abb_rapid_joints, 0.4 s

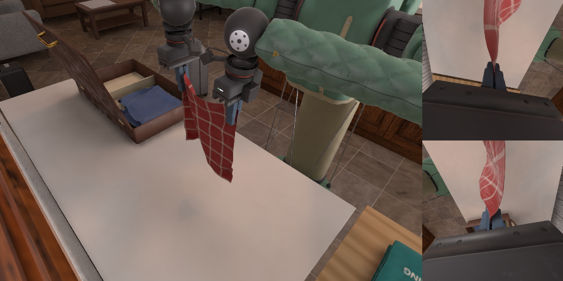R joints 106 40 -95 105 103 -90 -25, 756 -121 365, 0 3 -100, 100 -1 0, 2. L joints 96 36 -82 103 98 -95 -21, 759 72 359, 1 -8 -100, -100 -1 -1, 2. Torso joints 684. Base. Camera 1146 394 736, -52 -53 -67, -72 69 1
T_ROB_R: MoveAbsJ [106.0,39.9,-94.7,104.5,103.3,-90.4,-25.3], vmax, fine, tool0;
T_ROB_R: g_MoveTo 1.8;
T_ROB_L: MoveAbsJ [96.0,36.0,-82.5,103.3,97.9,-95.1,-21.0], vmax, fine, tool0;
T_ROB_L: g_MoveTo 1.8;
Set_torso [684.1];
Set_base [0.0,0.0,0.0];

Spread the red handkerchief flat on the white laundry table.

T_ROB_R: MoveAbsJ [105.9,40.0,-94.7,104.7,103.1,-90.1,-25.2], vmax, fine, tool0;
T_ROB_R: g_MoveTo 0.2;
T_ROB_L: MoveAbsJ [96.6,35.3,-83.0,102.9,97.6,-96.7,-21.8], vmax, fine, tool0;
T_ROB_L: g_MoveTo 1.0;
